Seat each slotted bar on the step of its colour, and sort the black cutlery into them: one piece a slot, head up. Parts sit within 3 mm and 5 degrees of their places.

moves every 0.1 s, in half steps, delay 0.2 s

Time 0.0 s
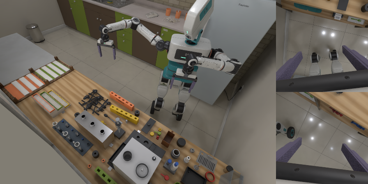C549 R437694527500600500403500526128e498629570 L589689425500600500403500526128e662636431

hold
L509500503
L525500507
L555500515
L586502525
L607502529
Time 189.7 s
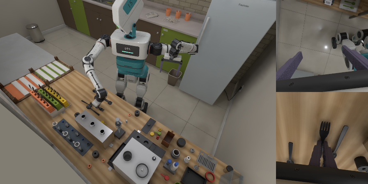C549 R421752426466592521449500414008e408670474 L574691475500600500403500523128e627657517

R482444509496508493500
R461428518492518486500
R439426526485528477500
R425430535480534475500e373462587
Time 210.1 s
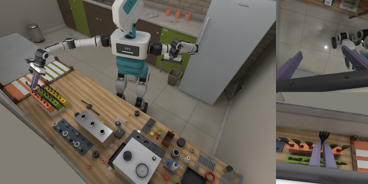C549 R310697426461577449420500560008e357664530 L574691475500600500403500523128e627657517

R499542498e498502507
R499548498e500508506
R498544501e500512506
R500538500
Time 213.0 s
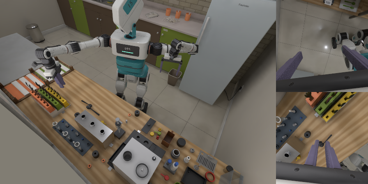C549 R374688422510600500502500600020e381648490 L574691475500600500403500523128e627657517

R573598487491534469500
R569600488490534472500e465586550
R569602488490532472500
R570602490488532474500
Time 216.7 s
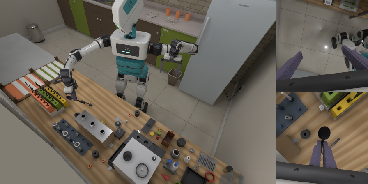C549 R383719419490599497483501599007e377668494 L574691475500600500403500523128e627657517

R429468508479448544500
R429470508474448539500
R429472506469448536500
R431474506466450533500
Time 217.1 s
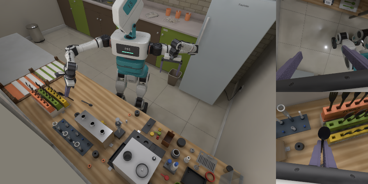C549 R367711421460588474445500584007e366665507 L574691475500600500403500523128e627657517

R435482498468454526500
R440490488471460521500
R455502480481476512500
R471510479491490505500
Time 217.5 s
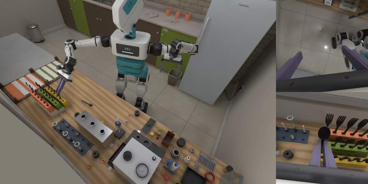C549 R352705422458567439418500557007e356667534 L574691475500600500403500523128e627657517

R487508485
R496504495
hold
R500500500
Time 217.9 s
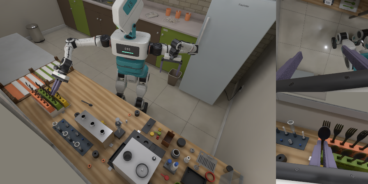C549 R345706418462558428412500547007e355667540 L574691475500600500403500523128e627657517

hold
R501506498499504502500
R501514498499508502500
R501524498
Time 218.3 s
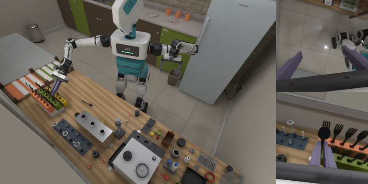C549 R344707418461558429412500548007e355667540 L574691475500600500403500523128e627657517

R499532498
R499542498e501506498
R500548500e501506498
R500544500e501508498
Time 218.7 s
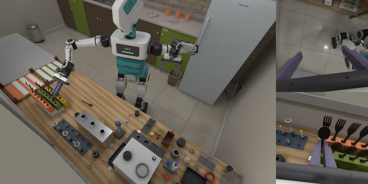C549 R345713417458558430414499550007e355669538 L574691475500600500403500523128e627657517

R499538498
R499520498
R500506500
R501500502
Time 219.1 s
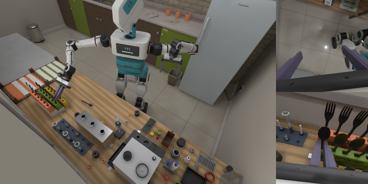C549 R345722417458558430414499550007e356671537 L574691475500600500403500523128e627657517

hold
R498500501500500500510
R500500500500500500508
R500500500
hold
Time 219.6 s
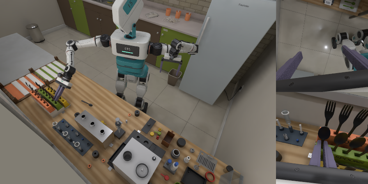C549 R344722417458557430414499550007e356671537 L574691475500600500403500523128e627657517

R501498502
R507490510
R513482523
R523474535502498499500
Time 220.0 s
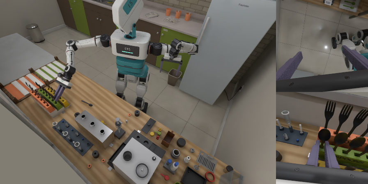C549 R345721417458558430414499550015e356671537 L574691475500600500403500523128e627657517

R530474539506492498505
R538490530519478492500
R545508520530464487500
R550520513538454487500
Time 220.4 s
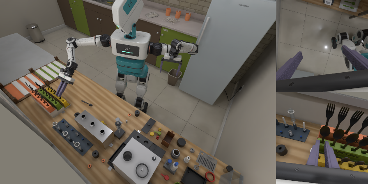C549 R350717425462561430411498546015e355668543 L574691475500600500403500523128e627657517

R553526509542448488500
R557528508545446491500
R557528510547446497500
R557528510546446501500
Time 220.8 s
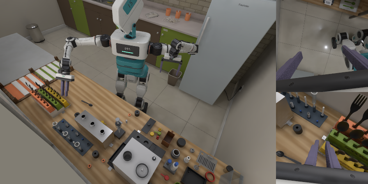C549 R361721428492582443401498512020e355666542 L574691475500600500403500523128e627657517

R557528508545446505500e523492401
R555528509545446512500e532490397
R553528509545446518500
R553530511542448521500
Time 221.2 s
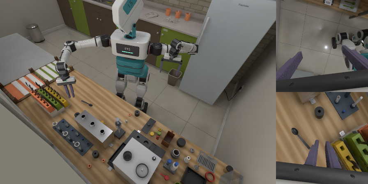C549 R374727430507597475405499470020e358666524 L574691475500600500403500523128e627657517

R555528509538448524500
R555530511536448529500
R553530509532448532500
R546534507526452532500
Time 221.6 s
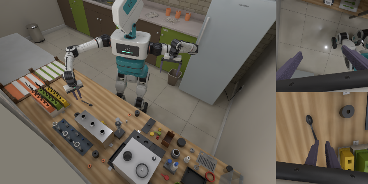C549 R386734433493600507425500434020e369665503 L574691475500600500403500523128e627657517

R540538507521460529500
R527538507512474519500
R513532502505488509500
R504520501
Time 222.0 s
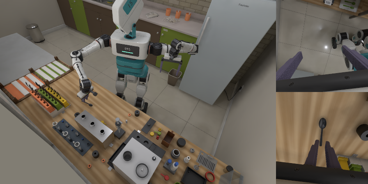C549 R396741434467592519451500413020e382668489 L574691475500600500403500523128e627657517

hold
R500500500500500500500
R500500500
R499502498
R499514498
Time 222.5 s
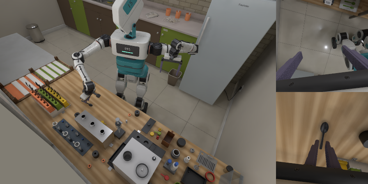C549 R397745435464591519453500411020e385670487 L574691475500600500403500523128e627657517

R500528500e505506496
R500534500
R502530499500500500480
R502520499
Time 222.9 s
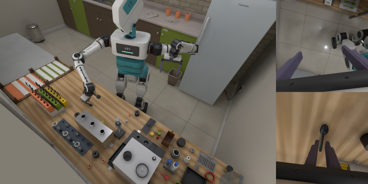C549 R396749434464591519453500412020e385671486 L574691475500600500403500523128e627657517

hold
hold
hold
hold
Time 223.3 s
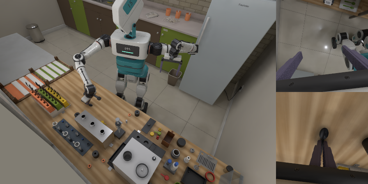C549 R397752434464591519453500412006e387673486 L574691475500600500403500523128e627657517

R500496500
R500482500
R498466501499502498500
R489450499495512489500
R480438495487524479500
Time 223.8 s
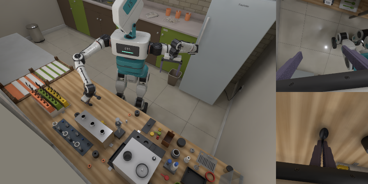C549 R397750434464591519453500412006e386672486 L574691475500600500403500523128e627657517

R471440492479538471500
R464448490471548467500
R459454489467550466500
R457456490461550468500e435492590
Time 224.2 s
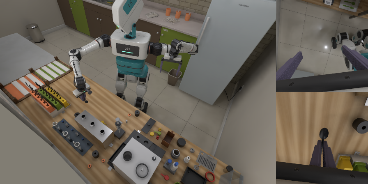C549 R392737433484598513435499424006e377667493 L574691475500600500403500523128e627657517

R457460490459552473500e441494597
R459460489455552476500e449498603
R459464489455550480500
R457468490452550485500
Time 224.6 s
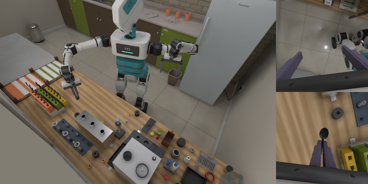C549 R382728430507598484410499456006e363665512 L574691475500600500403500523128e627657517

R457472490452552491500
R459474489451552496500
R459478489451552502500
R459480489452550506500
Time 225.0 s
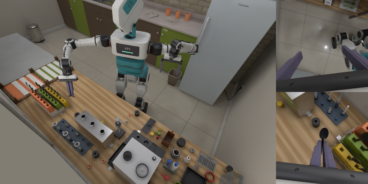C549 R373721428502585447400499495006e356666535 L574691475500600500403500523128e627657517

R462482490453548510500
R462484490456548513500
R455488497460544514500
R449494505465540516500
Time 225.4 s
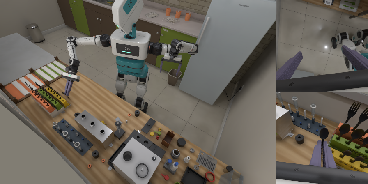C549 R364717426474561425405498532006e355667546 L574691475500600500403500523128e627657517

R454502514477526513500
R463508517489512505500
R477508513496504501500
hold
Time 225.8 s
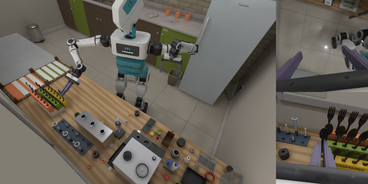C549 R355716428451541423416500554006e355672544 L574691475500600500403500523128e627657517

hold
hold
R499506498501504502500
R499514496499508502500
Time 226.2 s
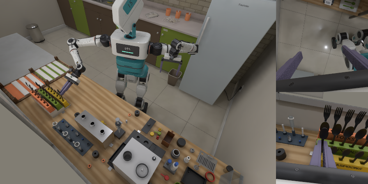C549 R353717429450540423416500555006e355671546 L574691475500600500403500523128e627657517

R499524498
R499532498
R498542501
R498548499e504514486
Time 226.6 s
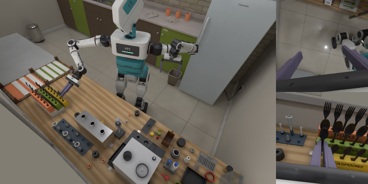C549 R353721428447539425418499558006e356674543 L574691475500600500403500523128e627657517

R499546498e504512484
R499534498
R500520500
hold
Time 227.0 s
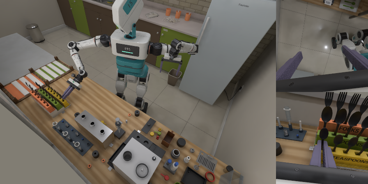C549 R352731428447539425418499558006e356677541 L574691475500600500403500523128e627657517

hold
R500500500
R500500500500502500510
R500500500500502500509
hold
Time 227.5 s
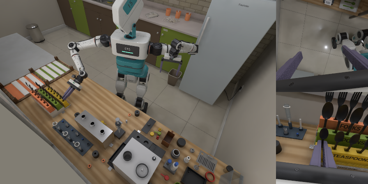C549 R352732428447539425418499558006e357678541 L574691475500600500403500523128e627657517

hold
hold
hold
R501498502
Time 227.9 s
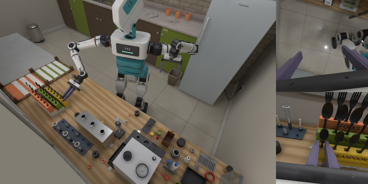C549 R352732428446539425419499558015e357678540 L574691475500600500403500523128e627657517

R507494510
R517488522
R529480535501500498500
R543470541505500496500
R563462531516500489500
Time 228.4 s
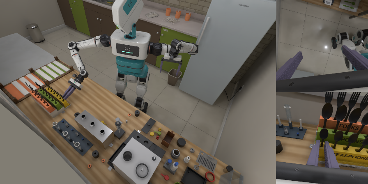C549 R354731430446539425419499558015e356677542 L574691475500600500403500523128e627657517

R582454517526502482540
R595450510531502478540
R602448506534500475540e508486421
R605448502538500472540
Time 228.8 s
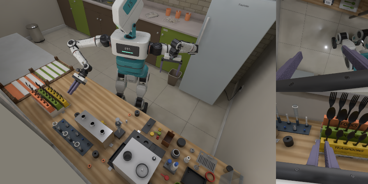C549 R367723437449551430419500559015e356674542 L574691475500600500403500523128e627657517

R603446503538500472540
R594452501534500475530
R580458502529500479500
R557470502521500486500e526478440
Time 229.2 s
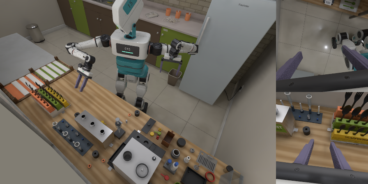C549 R390711439462576448419500559055e359671523 L574691475500600500403500523128e627657517

R534482501512500490500e514480469
R516492499e508488485
Re501494498
hold
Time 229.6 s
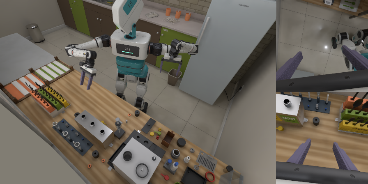C549 R402704439471588461419499559070e365667510 L574691475500600500403500523128e627657517

hold
hold
R500500500
hold
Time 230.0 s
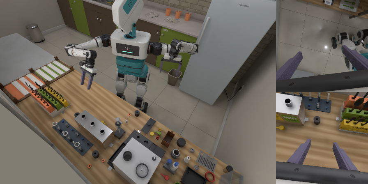C549 R403704439472588461419500559070e365666509 L574691475500600500403500523128e627656518

hold
hold
hold
hold
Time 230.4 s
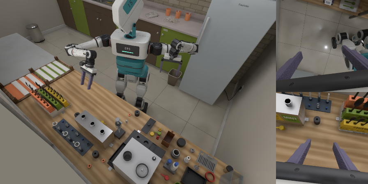C549 R403704439472588461419500559070e365666509 L574691475500600500403500523128e627656518

hold
hold
hold
hold
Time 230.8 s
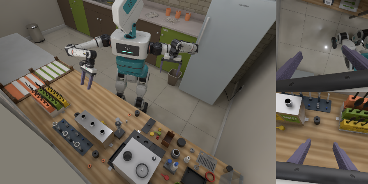C549 R403704439472588461419500559070e365666509 L574691475500600500403500523128e627656518

done
